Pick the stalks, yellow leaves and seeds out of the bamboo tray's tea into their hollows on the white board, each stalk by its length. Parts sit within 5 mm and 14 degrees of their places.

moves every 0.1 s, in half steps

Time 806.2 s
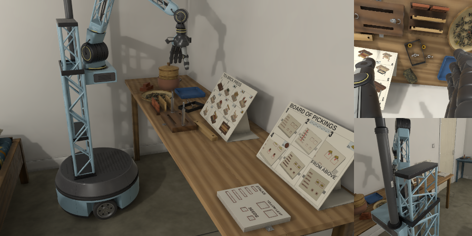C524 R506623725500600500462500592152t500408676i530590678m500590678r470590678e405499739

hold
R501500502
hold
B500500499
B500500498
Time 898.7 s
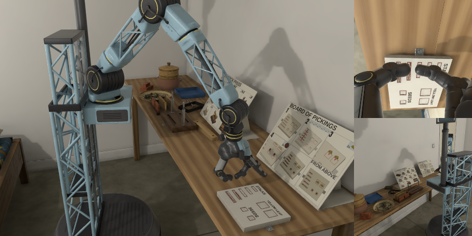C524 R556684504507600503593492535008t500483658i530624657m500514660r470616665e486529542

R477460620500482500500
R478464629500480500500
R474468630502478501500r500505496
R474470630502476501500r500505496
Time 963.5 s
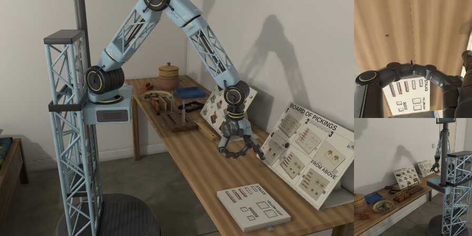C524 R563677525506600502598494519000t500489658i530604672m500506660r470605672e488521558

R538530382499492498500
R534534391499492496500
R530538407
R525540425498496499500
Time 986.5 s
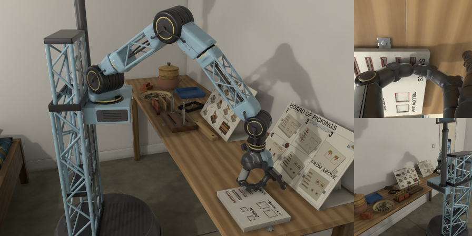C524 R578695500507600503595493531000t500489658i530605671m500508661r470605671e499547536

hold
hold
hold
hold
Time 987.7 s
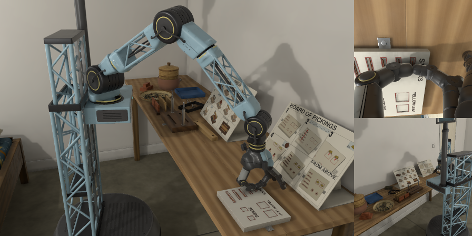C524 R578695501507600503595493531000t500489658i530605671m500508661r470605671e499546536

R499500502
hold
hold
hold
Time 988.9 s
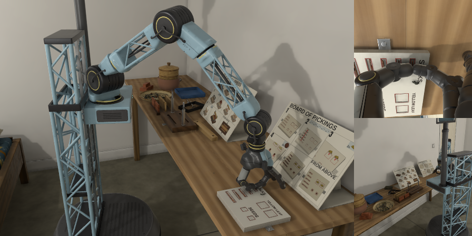C524 R578695501507600503595493531000t500489658i530605671m500508661r470605671e499546536

hold
hold
hold
hold
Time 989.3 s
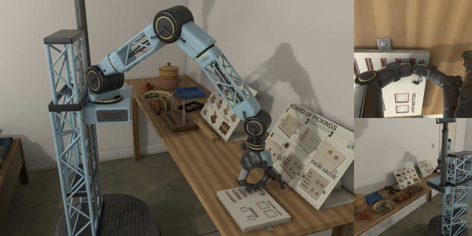C524 R578695501507600503595493531000t500489658i530605671m500508661r470605671e499546536

hold
hold
hold
Ri500504498m500497497r500504498
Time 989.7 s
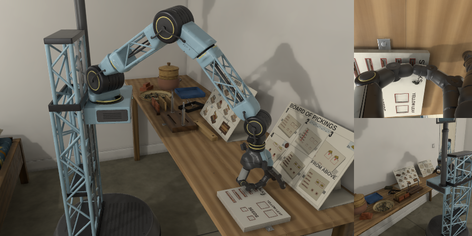C524 R578695501507600503595493531000t500489658i530605671m500508661r470605671e499546536

Rt500501500i500512493m500499499r500512493
Rt500498500i500514490m500502499r500514490
Rt500495500i500512491m500505499r500512491
Rt500494500i500505496m500505499r500505496
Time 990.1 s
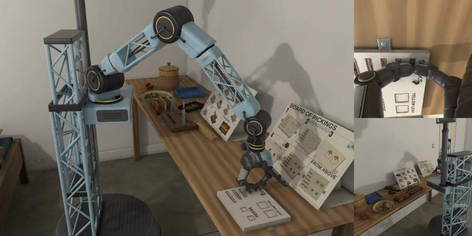C524 R578695501507600503595493531000t500487658i530617664m500510660r470617663e499546536

Rt500496500i500505496m500504500r500505496
Ri500505496r500505496
hold
Ri500503497
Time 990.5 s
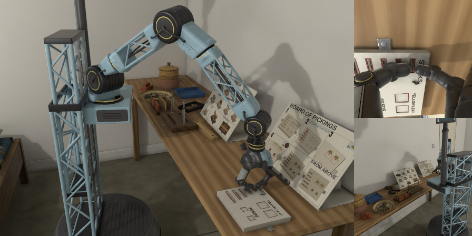C524 R578695501507600503595493531007t500483658i530622659m500514660r470623658e499546536

Ri500503497
hold
Ri500504496
hold
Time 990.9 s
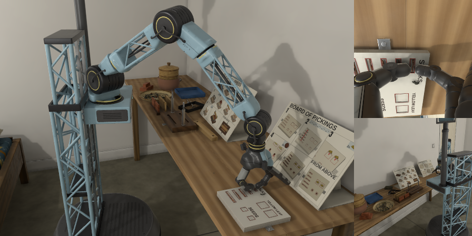C524 R578695501507600503595493531007t500483658i530622660m500514660r470624657e499546536

hold
hold
hold
hold
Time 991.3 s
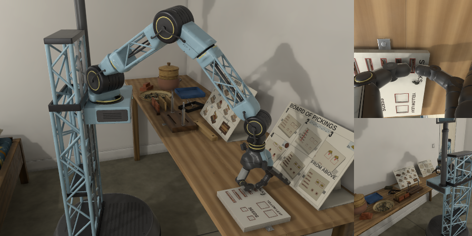C524 R578695501507600503595493531007t500483658i530622659m500514660r470624657e499546536

hold
hold
hold
hold
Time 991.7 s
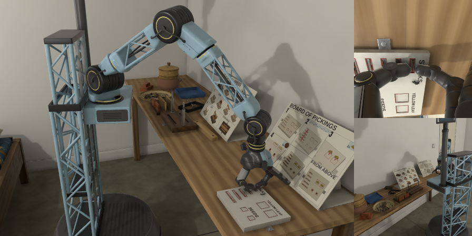C524 R578695501507600503595493531007t500483658i530622659m500514660r470624657e499546536

hold
hold
hold
hold
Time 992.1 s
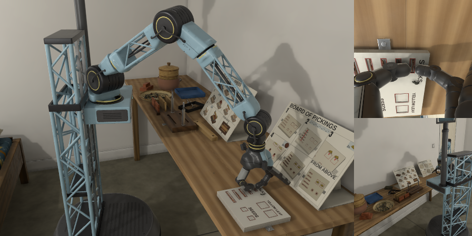C524 R578695501507600503595493531007t500483658i530622659m500514660r470624657e499546536

hold
hold
hold
R499478502
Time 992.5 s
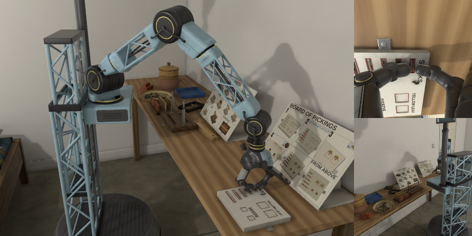C524 R578695501507600503595493531007t500483658i530622659m500514660r470624657e499546536

R494456510
R487442535500496500500
R476446563500490500500
R467452590500486500500
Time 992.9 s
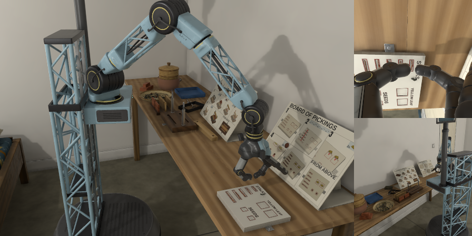C524 R576685508507600503594492534008t500483658i530622660m500514660r470624657e495537541

R457456607500484500500
R452460617501482502500
R453464621501480502500
R452468625501478502500
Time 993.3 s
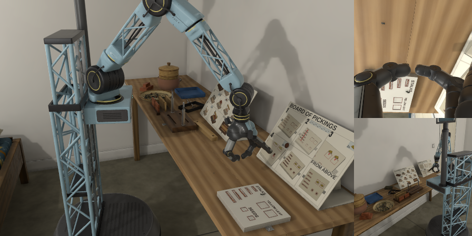C524 R567677531507600503589492546008t500483658i530622660m500514660r470624657e487523553

R452470625501478502500
R449468624501476502500
R449468624501474502500
R449470624501474504500e461460548
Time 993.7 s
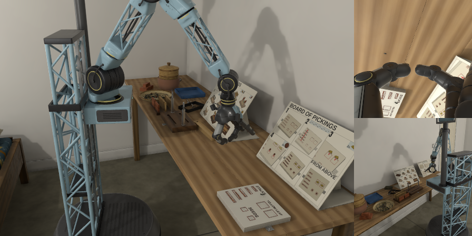C524 R556671557506600504579493560008t500483658i530622660m500514660r470624657e480512566

R449470624501472504500e463464546
R449470622501472502500
R449468624502470501500
R447470625502470501500
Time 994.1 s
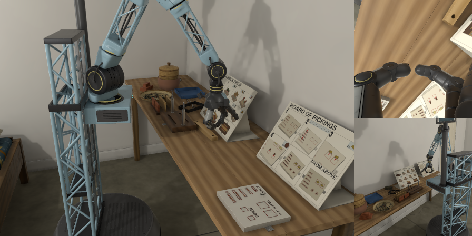C524 R546664582505600505566493575008t500483658i530622660m500514660r470624657e472505577

R449470622501470502500
R447470623501468502500
R449470624501466502500
R447472623501466502500
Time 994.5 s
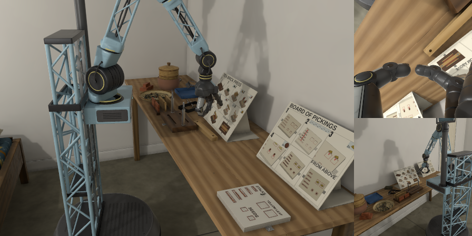C524 R535658608503600505547494588008t500483658i530622660m500514660r470624657e463499588

R447474625502468501500
R447476625502468501500
R447478625501466502500
R445482625501466502500
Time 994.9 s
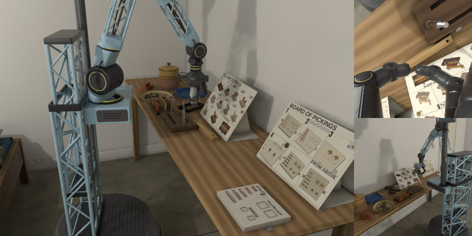C524 R524653633502600505525495597008t500483658i530622660m500514660r470624657e457496597

R446486627502466501500
R445490625502466501500
R445494625502466501500
R444496626501466502500
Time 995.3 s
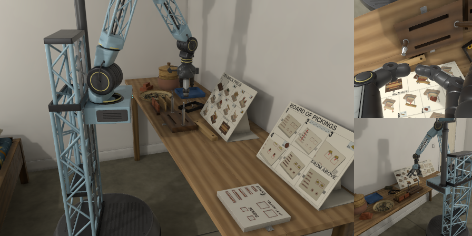C524 R513651659500600505501495600008t500483658i530622660m500514660r470624657e456495605

R444496626501466502500
R444498626502468501500
R444502626502468501500
R441504624502468501500e546522547
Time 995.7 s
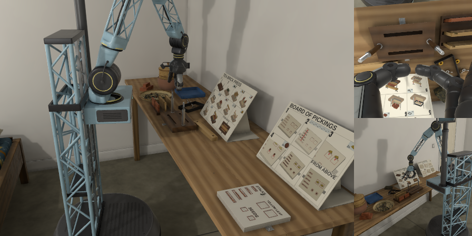C524 R501651685499600504477496597008t500483658i530622660m500514660r470624657e462498614

R442508626502468499500e548528555
R441516622502468499500
R440522620500470500500
R442530620501470502500
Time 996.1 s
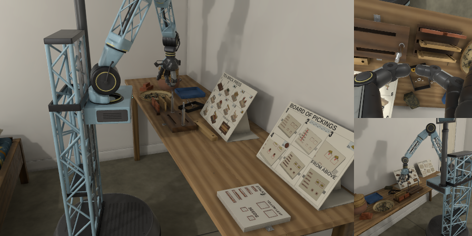C524 R489654711498600503456496590008t500483658i530622660m500514660r470624657e472504628

R441534618502470501500
R441540618502472499500
R441540616502474499500
R441544616502474499500
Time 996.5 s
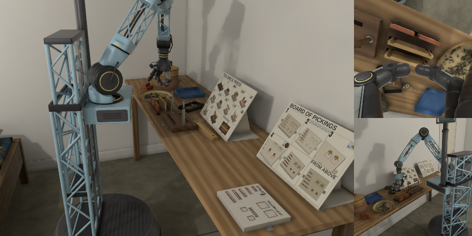C524 R477662735497600502438496579008t500483658i530622660m500514660r470624657e480515648

R443544615502474499500
R442544614502476499500
R442546614504478499500
R446546611504480499500
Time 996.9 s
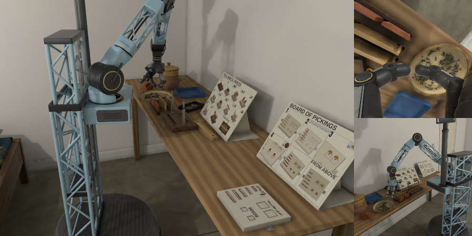C524 R465671759496600501426496567008t500483658i530622660m500514660r470624657e482530669

R446544606504482499500
R452540596502484499500
R457536585502486499500
R463532570502490499500e488556555
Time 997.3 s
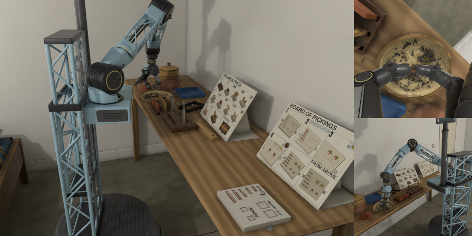C524 R455680779496600501418496557008t500483658i530622660m500514660r470624657e478544687

R470530558504492499500
R481526543502494499500
R487522528
R494512514
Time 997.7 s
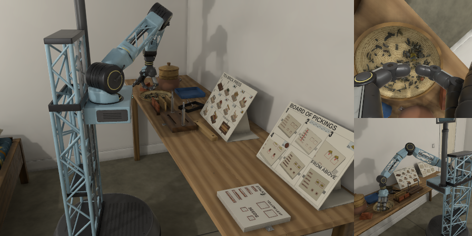C524 R450686789496600501416496553008t500483658i530622660m500514660r470624657e476553695

hold
hold
R499500498
hold
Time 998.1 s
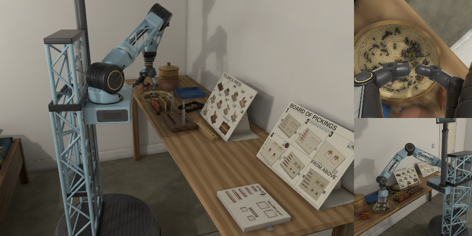C524 R450686790496600501416496554008t500483658i530622660m500514660r470624657e476553696

hold
hold
hold
hold
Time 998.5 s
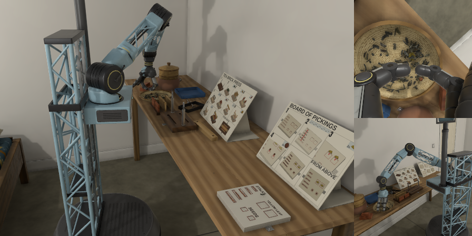C524 R450686790496600501416496554008t500483658i530622660m500514660r470624657e476553696

hold
hold
hold
hold
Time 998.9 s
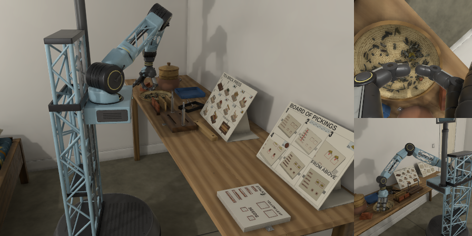C524 R450686790496600501416496554008t500483658i530622660m500514660r470624657e476553695

hold
hold
hold
hold
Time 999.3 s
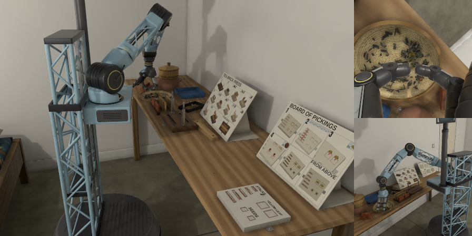C524 R450686790496600501416496554008t500483658i530622660m500514660r470624657e476553695

hold
hold
hold
hold
